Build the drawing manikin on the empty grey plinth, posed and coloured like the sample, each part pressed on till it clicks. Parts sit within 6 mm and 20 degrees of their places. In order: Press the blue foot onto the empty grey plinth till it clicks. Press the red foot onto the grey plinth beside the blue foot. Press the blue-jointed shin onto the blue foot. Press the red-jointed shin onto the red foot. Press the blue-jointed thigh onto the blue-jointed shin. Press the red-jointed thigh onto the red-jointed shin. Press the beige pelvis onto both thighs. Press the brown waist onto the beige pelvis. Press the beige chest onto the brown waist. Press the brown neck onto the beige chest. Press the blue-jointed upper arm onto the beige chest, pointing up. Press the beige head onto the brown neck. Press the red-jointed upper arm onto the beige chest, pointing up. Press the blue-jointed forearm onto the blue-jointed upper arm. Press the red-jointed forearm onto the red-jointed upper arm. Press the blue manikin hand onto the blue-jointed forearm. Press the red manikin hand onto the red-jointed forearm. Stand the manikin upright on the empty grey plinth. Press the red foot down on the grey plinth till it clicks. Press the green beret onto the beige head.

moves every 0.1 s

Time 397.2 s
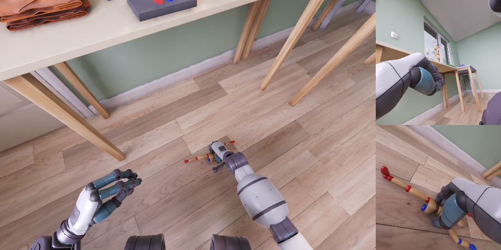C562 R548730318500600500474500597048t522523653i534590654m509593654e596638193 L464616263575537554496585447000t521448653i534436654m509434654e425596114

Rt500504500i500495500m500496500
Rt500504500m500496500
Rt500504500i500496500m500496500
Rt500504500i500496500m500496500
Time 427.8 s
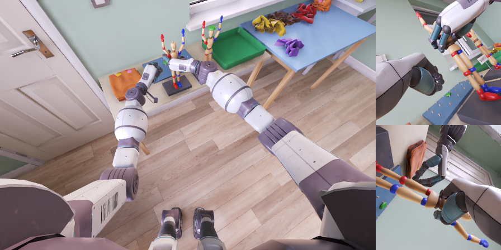C562 R485641437468505595406491468008t521544652i532569653m509575653e585623299 L459670433525557578482582446000t521448653i534436654m509434654e443648266

Rt500487501i501514501m500511501
Rt500485501i501516501m500512501
Rt501486501i501515501m500511501
Rt500488500i500513500m500510500
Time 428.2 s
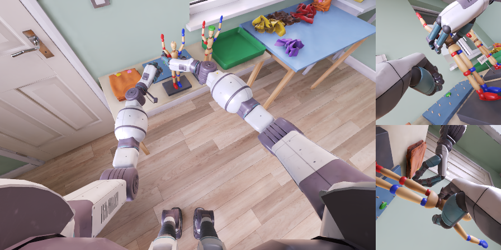C562 R485641437468505595406491468039t521528653i533586654m509589654e585623300 L459670433525557578482582446000t521448653i534436654m509434654e443648266

Rt500489500i500512500m500511500
Rm500507500
Rm500503500
hold
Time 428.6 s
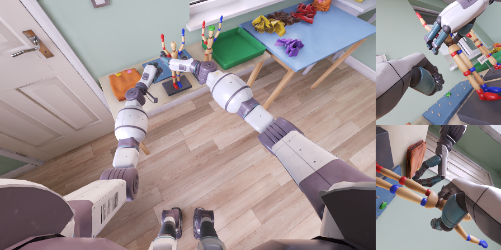C562 R485641437468505595406491468060t521517653i533598654m509599654e585623300 L459670433525557578482582446000t521448653i534436654m509434654e443648266

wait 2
R500501500
hold
R500502500
R500502500
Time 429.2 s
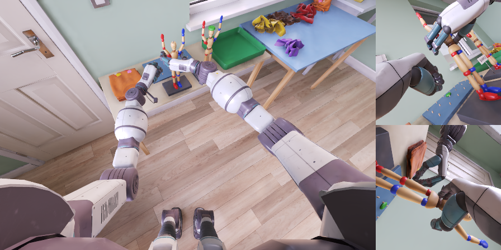C562 R485642437468505595406491468061t521517653i533598654m509599654e585623299 L459670433525557578482582446000t521448653i534436654m509434654e443648266

R500502500
hold
hold
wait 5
L498495501499500500500t501499500i499501500
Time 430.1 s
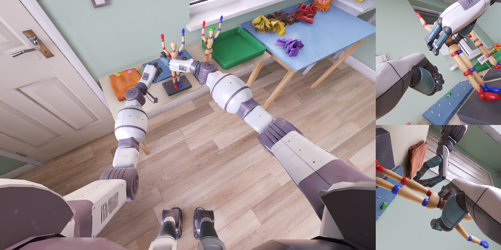C562 R485642437468505595406491468061t521517653i533598654m509599654e585623299 L459670433525557578482582446000t521448653i534436654m509434654e443648266

R500501500 L495488502498500501500t500505500i500495500m500495500
L491478503497501501500t500515501i501485502m500486501
L489473503496501501500t500520500i502481500m500482500
L487471503495501501500t500515500i500484499m500486500
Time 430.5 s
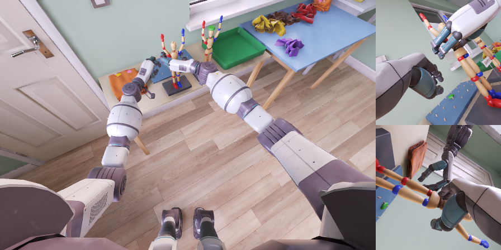C562 R485642437468505595406491468061t521517653i533598654m509599654e584623299 L457664433525560576481580443012t521458653i534426656m509425655e428646266

L489473502496501501500t500508500i499492499e449483507
R500500500 L491475502496501501500e480492505
L495475502496501501500
L493473504495501502500
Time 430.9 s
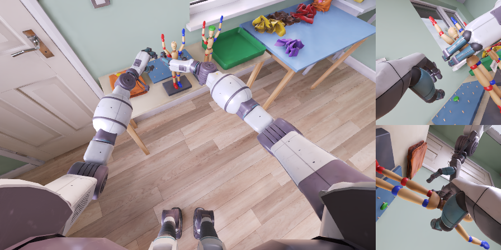C562 R485643437468505595406491468061t521517653i533598654m509599654e585623299 L452652434524565572479576438034t521469653i534415655m509415654e417642269

L490463505493501502500
L487452505491501503500
L489446505489501504500
L494444504488501504500
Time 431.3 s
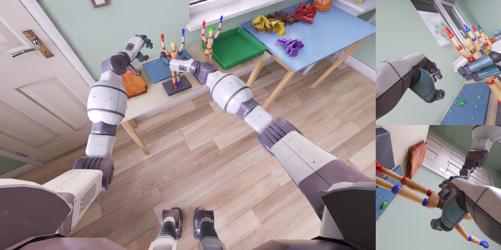C562 R485642437468505595406491468061t521517653i533598654m509599654e585623299 L449637436523572565475569432035t521470653i534415655m509415654e421640275

L504444503487501504500
L513445501486501505500e507479538
L523448499485500506500
L532452497485500506500
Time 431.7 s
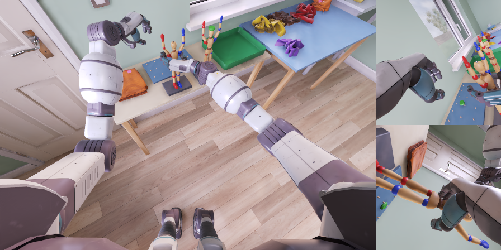C562 R485642437468505595406491468061t521517653i533598654m509599654e585623299 L452613436518586548470551419035t521470653i534415655m509414654e424632290

L539458495484500506500
L544465494484499506500e510468541
L546472494483499506500e501463540
L543481494482499507500e501461538
